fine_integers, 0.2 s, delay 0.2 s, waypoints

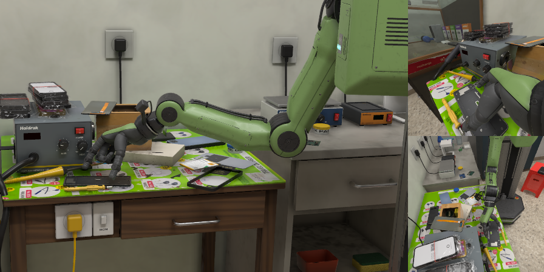R 642 -195 34, 43 42 -80, 70 -71 0, 60, tips 15 -4 124, 15 97 125, 6 43 74, -10 40 66. Camera 461 1363 527, -4 -97 -25, -100 3 3
64182,-19513,3368,-25658,-10526,-8586,5977,1490,-437,12438,1500,9745,12513,619,4336,7425,-993,4017,6579

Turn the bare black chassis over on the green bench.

64325,-19370,1616,-25576,-10502,-8806,6017,1483,-447,12434,1491,9825,12519,620,4337,7436,-994,4001,6531
